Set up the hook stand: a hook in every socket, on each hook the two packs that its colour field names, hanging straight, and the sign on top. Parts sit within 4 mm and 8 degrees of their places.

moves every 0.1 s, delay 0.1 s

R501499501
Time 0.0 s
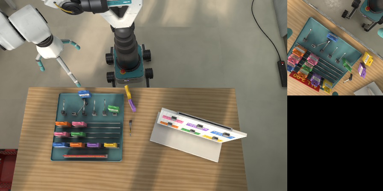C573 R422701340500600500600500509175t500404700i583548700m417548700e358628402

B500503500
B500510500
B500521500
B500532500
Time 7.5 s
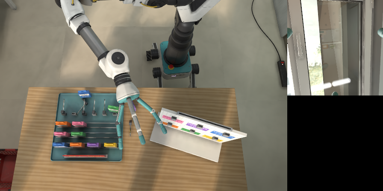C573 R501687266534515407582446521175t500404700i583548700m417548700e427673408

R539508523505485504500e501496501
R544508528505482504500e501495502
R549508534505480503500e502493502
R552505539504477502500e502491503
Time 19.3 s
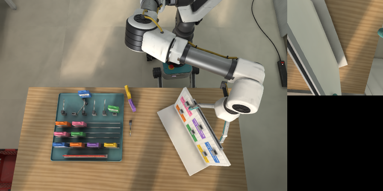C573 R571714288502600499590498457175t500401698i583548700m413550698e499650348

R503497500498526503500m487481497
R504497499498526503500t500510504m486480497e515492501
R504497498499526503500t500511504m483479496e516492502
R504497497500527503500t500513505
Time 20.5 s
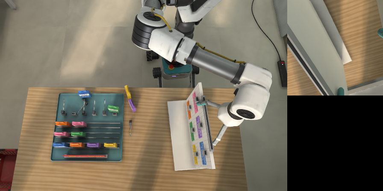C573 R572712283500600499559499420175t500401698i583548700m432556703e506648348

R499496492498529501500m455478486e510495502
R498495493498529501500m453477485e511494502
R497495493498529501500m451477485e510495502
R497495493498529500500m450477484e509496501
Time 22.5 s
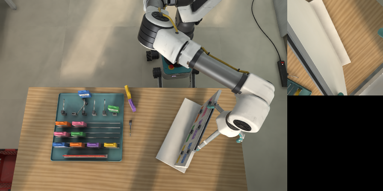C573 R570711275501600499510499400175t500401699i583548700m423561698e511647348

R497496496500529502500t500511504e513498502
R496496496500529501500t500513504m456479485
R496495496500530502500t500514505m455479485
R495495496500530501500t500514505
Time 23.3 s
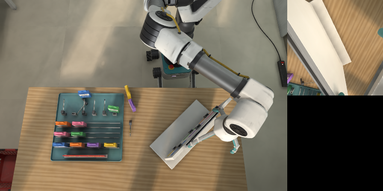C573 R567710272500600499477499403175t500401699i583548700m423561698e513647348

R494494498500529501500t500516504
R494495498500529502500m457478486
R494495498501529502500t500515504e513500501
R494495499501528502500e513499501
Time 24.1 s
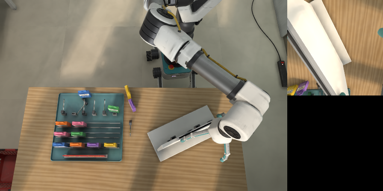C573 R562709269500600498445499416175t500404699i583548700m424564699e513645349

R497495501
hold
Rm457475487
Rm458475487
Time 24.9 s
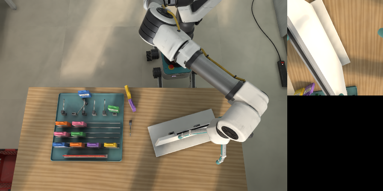C573 R561709269500600498437498422175t500406700i583548700m420562698e513644350

R501485511502490501500m466476489
R503474511502489502500t500507503m474481491
R505466508501493502500t500505501m480487492
R504464507t500500499m485487494e525495502
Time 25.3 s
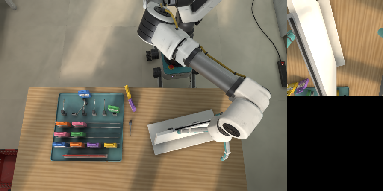C573 R561704270501600498450499413175t500413704i583548700m399543694e512644350

R503473506t500496498m492490497
Rt500492497m519506509
Rt500492497m525511510
R501500501m521509508
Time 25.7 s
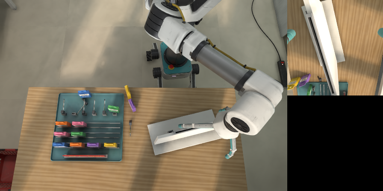C573 R562696272500600499450499413175t500407701i583548700m399538694e517641352

Rm512508503
hold
R496498504499502500500t500506500i495497500m508500500
R487497509497507500500t500512500i491494500m511495500
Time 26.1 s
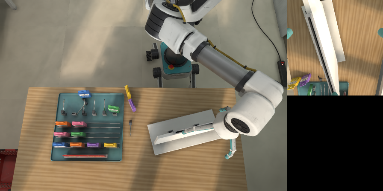C573 R562696272499600499450499414175t500404699i583548700m416548699e517642351

R474495515493514499500t500512500i490494500m510494500
R462494520489523498500t500512500i490495500m510494500
R454494523486530496500t500512500i490495500m510494500e430473538
R449495525484534494500t500512500i491495500m510495500e426479542
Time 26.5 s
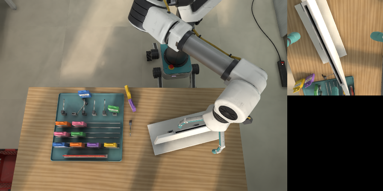C573 R553695275499600490435492424146t500421700i569540700m431540700e504636357

R449495526484535493500t500512500i491494500m510494500e422495539
R451496526484534492500t500512500i491494500m510494500e423509534
R458496522486530492500t500512500i490494500m510494500e433519525
R468497516489524493500t500512500i490495500m510494500e449518520
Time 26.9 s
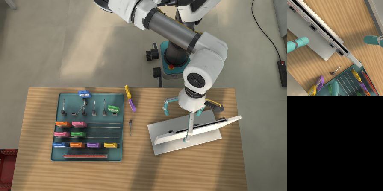C573 R535693282500596472410487458115t500438699i557533700m444532700e478632371

R480497511493515495500t500512500i490495500m510494500
R491498506497508497500t500512500i490494500m511494500
R498498503499503499500t500512500i490494500m511494500
Rt500512500i490494500m511494500
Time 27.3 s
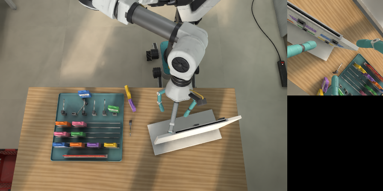C573 R528693285500593464403490476084t500454700i544526700m457524700e465636377

Rt500512500i490494500m511494500
Rt500512500i490494500m511494500
Rt500512500i489494500m511494500
Rt500512500i489494500m511494500
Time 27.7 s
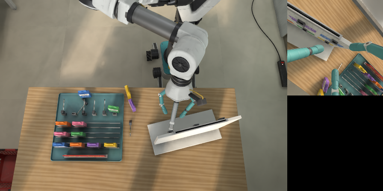C573 R528692285499593464403490476053t500470700i531518700m471517700e465636377

R501499501t500505500i489494500m511494500
R500499501t500505500i490494500m504497500
Ri495497500m504497500
Rt500502499i498499499m502499499
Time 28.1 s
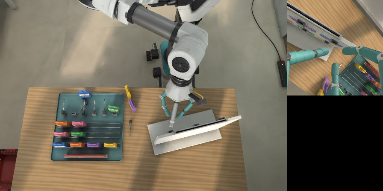C573 R528692285499593464403490476028t500480700i518510700m482510700e465636377

Rt500506498i493496497m509495497
Rt500501500i499499500m501500500
Rt500503499i496497499m504498499
Rt500498501i502501501m497502501
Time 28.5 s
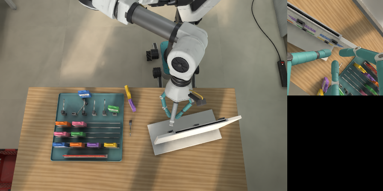C573 R527692285499593464403490476019t500484699i514508699m487508698e465636377

Rt500498501m498501501 B496496500
B489488500
Ri501501501 B480479500
B472471500
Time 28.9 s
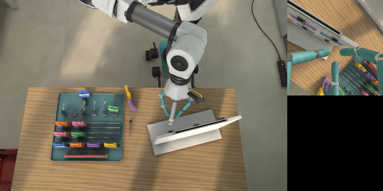C573 R526692287499593464403490476022t500482699i515508699m485509699e462637379

B465463499
B460458499
B457454499
B454452500
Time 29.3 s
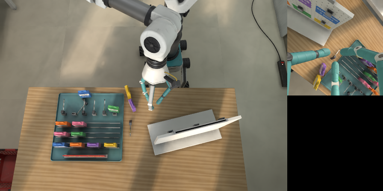C573 R507692301499593464403490476023t500482700i516509700m485509699e446637391

B453451500
B454453499
B457455499
B460459499
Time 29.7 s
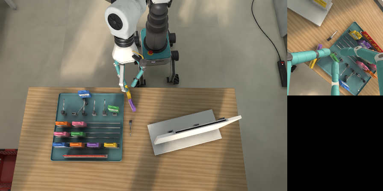C573 R483692319500593464403491477023t500482700i516509700m485509699e424637409

B465464500
B472471500
B480478499
B488487499
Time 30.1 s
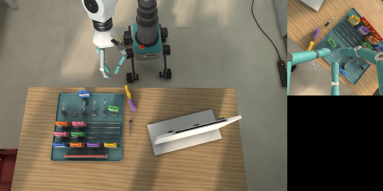C573 R468692331500593464403490477023t500482700i516509700m485509699e408636422

hold
hold
hold
hold
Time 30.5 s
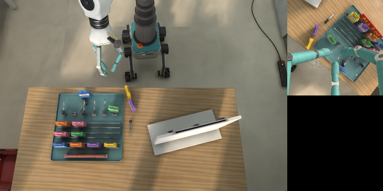C573 R467693332499593464403490477023t500482700i516509700m485509699e405636425

hold
hold
hold
hold
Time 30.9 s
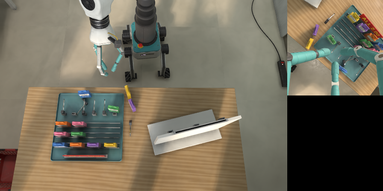C573 R466692333499593464403490477023t500482700i516509700m485509699e404636425

hold
hold
R497503501499494503500
R493507500497486507500
R486514500495475512500
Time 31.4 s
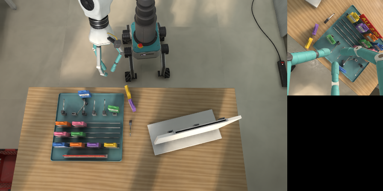C573 R466693332499593463404489474023t500482700i516509700m485509699e404637425

R481519499494467516500
R477523499493462519500e467535502
R476525498492460521500e466537504
R475525498492459522500e468535507
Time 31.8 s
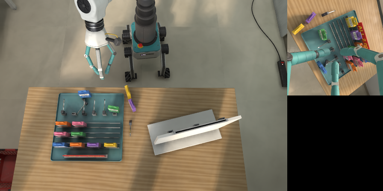C573 R459700331497590456424469442023t500482700i516509700m485509699e396643426

R476524498492460524500e471530511
R476524499493460525500e474528512
R477525499493461526500e475528513
R476525498493462527500
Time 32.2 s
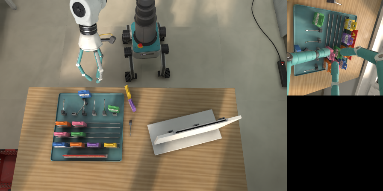C573 R450708330496585447470448420023t500482700i516509700m485509699e386654429

R476525499493463528500e475537512
R475525498493463529500
R475525498493463529500
R475525498493464530500e477542518
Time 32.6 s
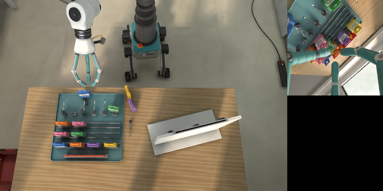C573 R441717328495579438524441423023t500482700i516509700m485509699e378665433

R476525499493465531500
R476525498493466532500
R475525498493467533500e483536522
R475524498493467534500e485535523
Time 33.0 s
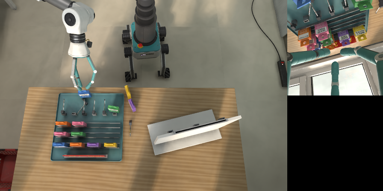C573 R433725326495571430571454447023t500482700i516509700m485509699e371677439

R475525498493468535500e486535523
R475525498493469536500
R476526498493470536500
R476525498493471537500
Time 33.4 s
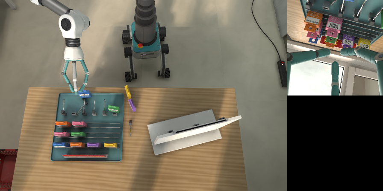C573 R424733325495564423597486482023t500482700i516509700m485509699e367688447

R475525498493472537500
R475525498493473538500
R475525498493474538500
R475525498493474539500
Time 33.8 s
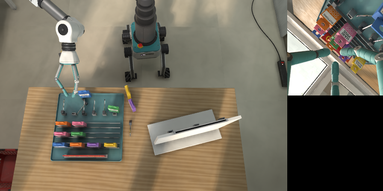C573 R414743323495554416592534517023t500482700i516509700m485509699e363696457

R475525497492475540500
R475526497492476540500
R475526497492477541500
R475525497492478541500
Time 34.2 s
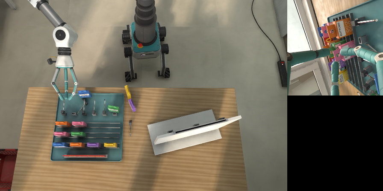C573 R406750322496546411564569533023t500482700i515509700m485509699e362699461

R476525497492480541500
R477528495493482539500
R480531493494484534500
R487532489496489523500
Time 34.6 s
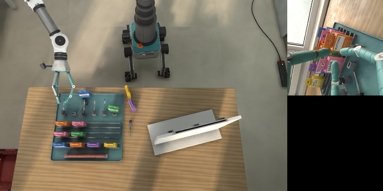C573 R398759320498537407517592536023t500482700i515509700m485509699e362701463

R495530488e506503477
R500519490499498504500e505504481
hold
hold
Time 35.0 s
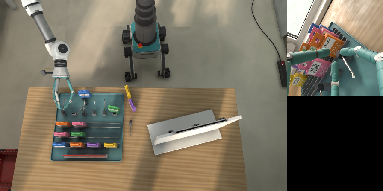C573 R395769315499534406500594534023t500482700i515509700m485509699e364702457

hold
hold
hold
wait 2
R501497501
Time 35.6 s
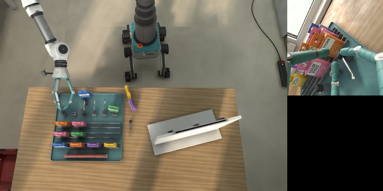C573 R395769315499534406500594534023t500482700i515509700m485509699e364702456

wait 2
R502502496
R502507492499500500500
R502511489
R502511490
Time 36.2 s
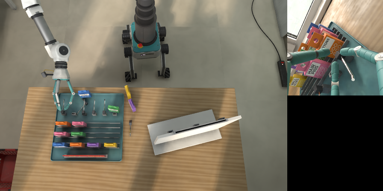C573 R395771314499534406500594534023t500482700i515509700m485509699e364702455

R502506494
hold
hold
R501498501
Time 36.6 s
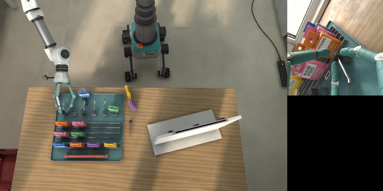C573 R395773311499534406500594534023t500482700i515509700m485509699e365703451

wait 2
Rt500505500i495497500m504498500
hold
Rt500505500i495497500m504498500
Rt500505500i499500500m500500499
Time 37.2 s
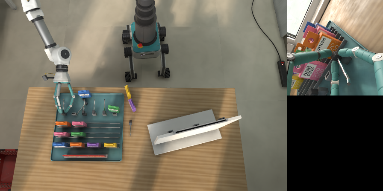C573 R395774311499534406500594534015t500487700i512507700m487507700e365703451

Rt500505500m500500499
Rt500501500i497499499m502499500
Rt500504498i490494496m509495498
Rt500509495i484490493m516491494
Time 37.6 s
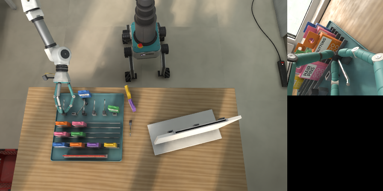C573 R395773311499534406500594534013t500489700i512507700m487507700e365703451

Rt500513494i481489492m519490492
Ri481492493m518492493
R501494501t500511497m518492493
R501487502t500510497i481494493
